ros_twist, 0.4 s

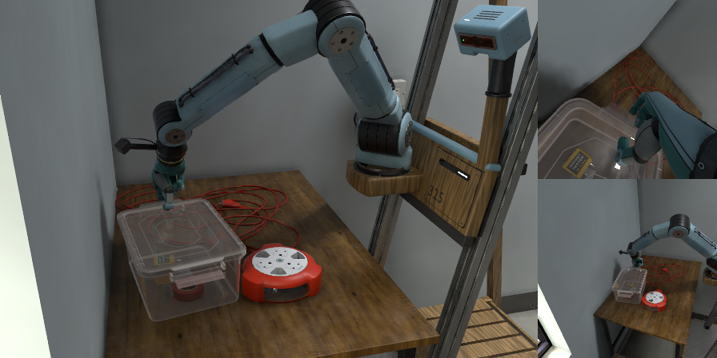R 815 6 860, -3 17 -99, 15 -97 -17, 29, tips 16 17 107, 16 78 107, 6 44 74, -10 40 66, -21 39 60. Camera 841 1134 1367, -22 -90 -37, -97 24 0

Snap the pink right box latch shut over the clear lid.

twist: {linear: {x: 0.000, y: 0.000, z: 0.000}, angular: {x: 0.00, y: 0.00, z: 0.00}}
gripper: {position: 0.006}
thumb: {thumb_x: 0.001, thumb_y: 0.011, thumb_z: -0.002}
index: {index_x: 0.004, index_y: -0.014, index_z: -0.003}
middle: {middle_x: 0.000, middle_y: 0.000, middle_z: -0.003}
ring: {ring_x: 0.000, ring_y: 0.000, ring_z: 0.000}
little: {little_x: -0.001, little_y: 0.000, little_z: -0.003}
